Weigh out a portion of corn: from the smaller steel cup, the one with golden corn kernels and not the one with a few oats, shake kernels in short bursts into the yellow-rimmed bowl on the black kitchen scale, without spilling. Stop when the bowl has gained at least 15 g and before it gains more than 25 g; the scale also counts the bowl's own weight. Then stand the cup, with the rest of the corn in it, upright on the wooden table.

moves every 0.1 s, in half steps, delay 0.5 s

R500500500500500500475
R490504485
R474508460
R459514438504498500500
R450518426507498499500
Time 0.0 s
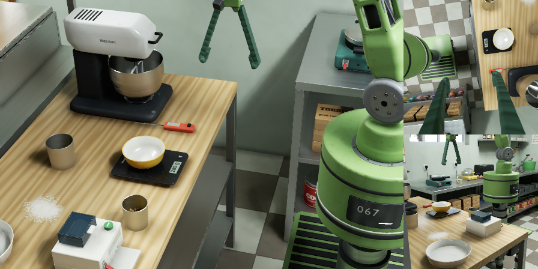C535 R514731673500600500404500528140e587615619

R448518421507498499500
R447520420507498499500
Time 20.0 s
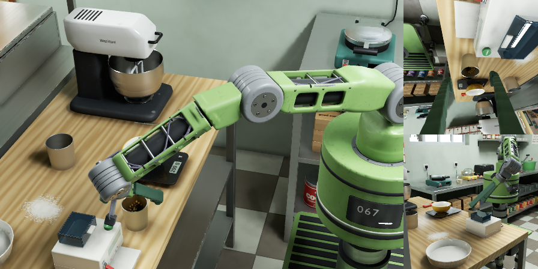C535 R442781579503575567400500506125e524687558

hold
hold
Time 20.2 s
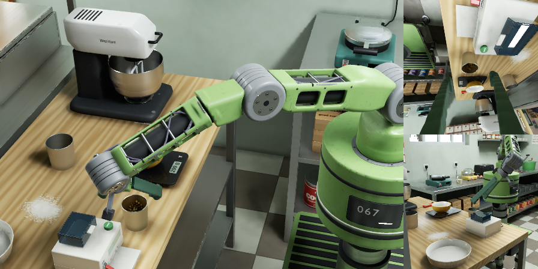C535 R442774576504575566400500506125e525685557

hold
hold
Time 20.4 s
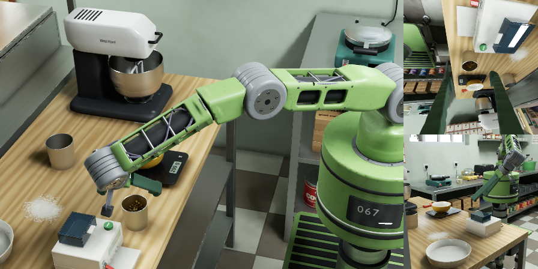C535 R442772576504575567400500506125e525685557

hold
hold
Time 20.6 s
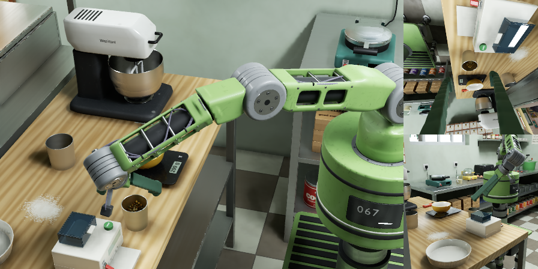C535 R442772576504574567400500506125e525685557

hold
hold
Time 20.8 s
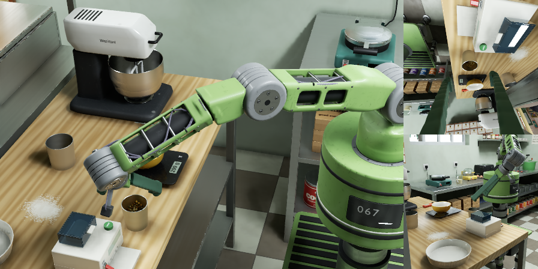C535 R442772576504574567400500506125e525685557

hold
hold
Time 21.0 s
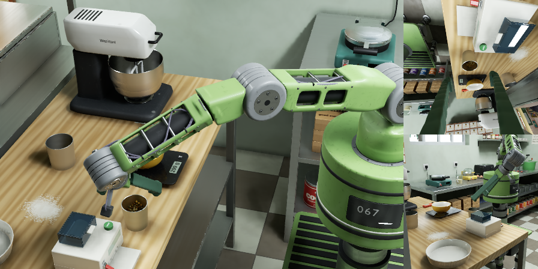C535 R442772576504574567400500506125e525685557

hold
hold
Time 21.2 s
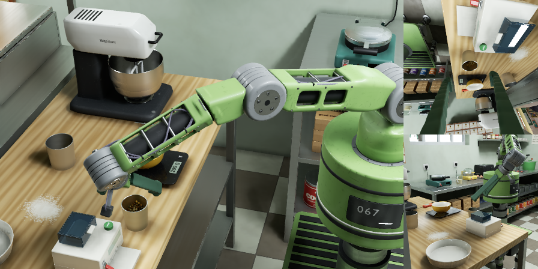C535 R442772576504574567400500506125e525685557

hold
hold
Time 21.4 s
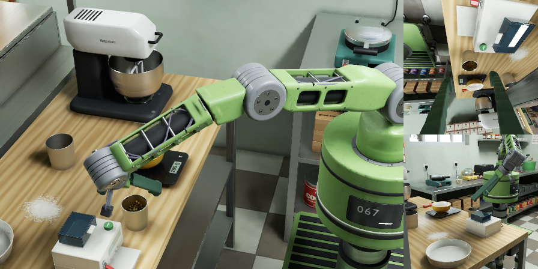C535 R442772576504574567400500506125e525685557

done
